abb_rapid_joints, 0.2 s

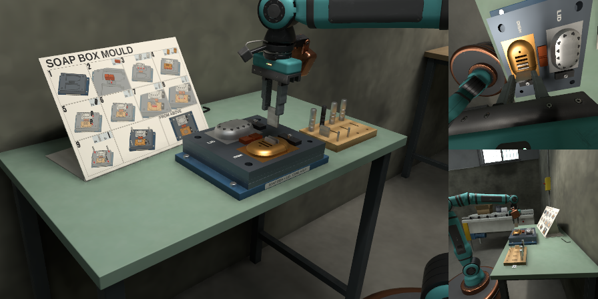R joints -17 -12 108 0 83 113, 515 138 991, 0 0 -100, 100 -10 0, 33. Camera -72 929 1332, 62 -66 -42, -72 -69 3
MoveAbsJ [-17.1,-11.8,108.1,-0.3,83.4,112.8], vmax, fine, tool0;
g_MoveTo 32.8;

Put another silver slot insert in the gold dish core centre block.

MoveAbsJ [-18.7,-11.2,110.5,0.1,80.4,114.4], vmax, fine, tool0;
g_MoveTo 0.8;
